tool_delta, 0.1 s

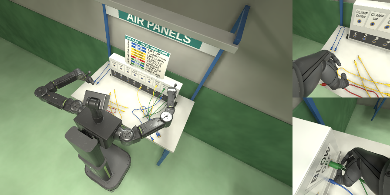R 363 1202 907, -21 70 68, 71 59 -38, 9, tips 14 24 90, 15 54 91, 5 36 60, -8 34 53, -18 33 48. L -370 1157 951, 58 79 -22, 25 -42 -87, 13, tips 14 -21 90, 14 -57 91, 5 -37 62, -8 -33 55, -18 -32 50. Base. Camera 2212, 8 81 58, 99 -10 0

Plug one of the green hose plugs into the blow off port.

R490500474500500500508t500494501i499504501m500500502r500500502l500500500 L499502499500500500499t500500500i500499500m499500500r500500500l500500500 B500500500
